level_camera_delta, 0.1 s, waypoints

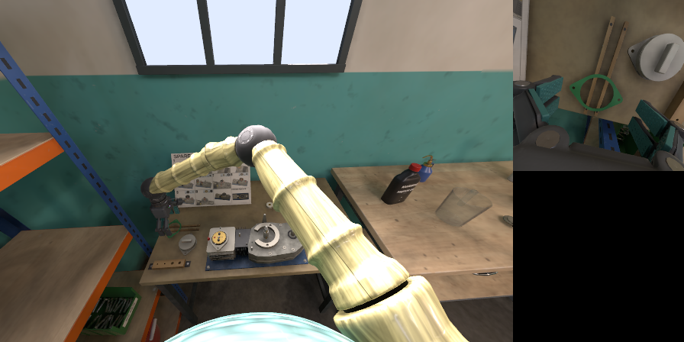R -412 704 496, 0 100 -2, 6 -2 -100, 112. Camera 1573, 0 61 79, 100 0 0

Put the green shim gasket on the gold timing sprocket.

R497529502
